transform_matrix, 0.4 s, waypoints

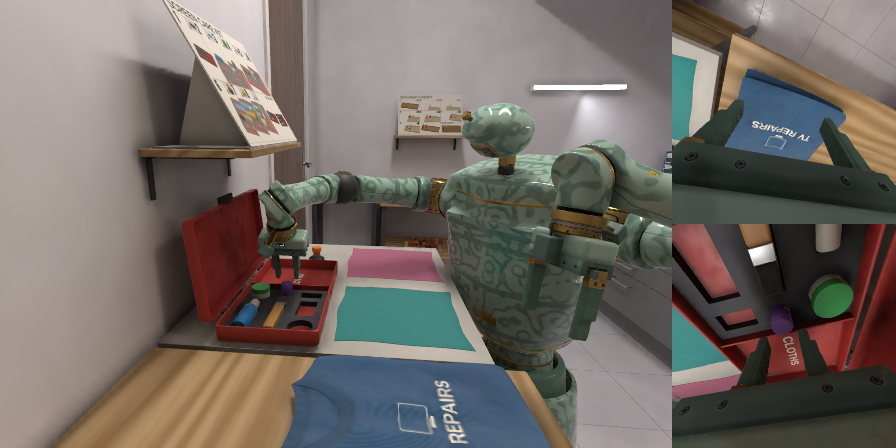R 643 -226 77, -19 -29 -94, 82 -57 1, 36. L 451 325 167, 20 1 -98, 38 92 9, 96. Base. Camera 969 608 427, -47 -85 -24, -87 49 1
right matrix: 0.536 0.823 -0.188 0.643 0.770 -0.568 -0.291 -0.226 -0.347 0.011 -0.938 0.077; gripper: 0.036
left matrix: -0.902 0.384 0.200 0.451 0.394 0.919 0.015 0.325 -0.178 0.092 -0.980 0.167; gripper: 0.096
base: 0.000 0.000 0.000

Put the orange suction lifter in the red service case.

right matrix: 0.663 0.746 -0.058 0.543 0.741 -0.665 -0.095 -0.348 -0.110 0.020 -0.994 0.089
left matrix: -0.902 0.383 0.200 0.450 0.394 0.919 0.016 0.324 -0.178 0.093 -0.980 0.167
